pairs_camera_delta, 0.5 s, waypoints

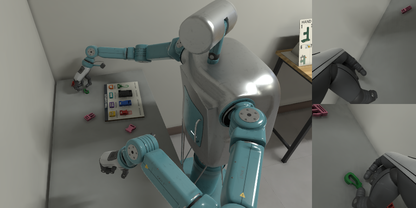R -415 -87 1331, -2 74 67, -72 46 -52, 13, tips 17 27 106, 17 67 108, 6 44 74. L -137 233 778, -2 74 68, 96 19 -18, 25, tips 15 -19 124, 15 -75 126, 7 -43 74. Base. Camera 852, 2 -74 -67

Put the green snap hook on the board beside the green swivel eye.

R: position x=-1 y=+14 z=+13 grip=+1 thumb thumb_x=+0 thumb_y=+0 thumb_z=+0 index index_x=+0 index_y=+0 index_z=+0 middle middle_x=+0 middle_y=+0 middle_z=+0 | L: position x=+0 y=+0 z=+0 grip=-1 thumb thumb_x=+0 thumb_y=+0 thumb_z=+0 index index_x=+0 index_y=+0 index_z=+0 middle middle_x=+0 middle_y=+0 middle_z=-1 | base forward=+0 left=+0 turn_left=+0.0
